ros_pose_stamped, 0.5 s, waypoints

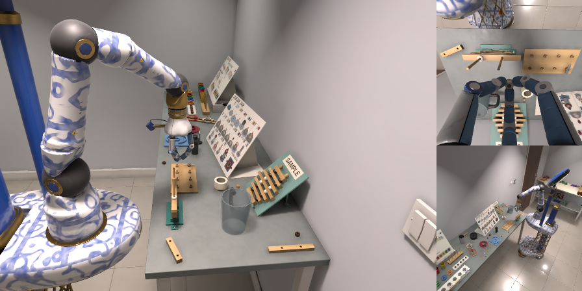R 353 207 212, 2 0 -100, 49 87 1, 12, tips 0 -14 146, 13 7 146, -11 7 146. Base. Camera 340 -676 701, 15 88 -45, 99 -14 5
pose: {position: {x: 0.3531, y: 0.2072, z: 0.2124}, orientation: {x: 0.254, y: 0.967, z: 0.004, w: 0.009}}
gripper: {position: 0.0124}
thumb: {thumb_x: 0.0000, thumb_y: -0.0142, thumb_z: 0.1462}
index: {index_x: 0.0130, index_y: 0.0073, index_z: 0.1460}
middle: {middle_x: -0.0115, middle_y: 0.0070, middle_z: 0.1462}
base: {forward: 0.0000, left: 0.0000, turn_left: 0.000}

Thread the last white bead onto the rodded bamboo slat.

pose: {position: {x: 0.3397, y: 0.1855, z: 0.2096}, orientation: {x: 0.254, y: 0.967, z: -0.003, w: 0.003}}
gripper: {position: 0.0003}
thumb: {thumb_x: 0.0000, thumb_y: -0.0059, thumb_z: 0.1425}
index: {index_x: 0.0019, index_y: 0.0016, index_z: 0.1404}
middle: {middle_x: -0.0021, middle_y: 0.0005, middle_z: 0.1404}
base: {forward: -0.0002, left: -0.0001, turn_left: 0.000}
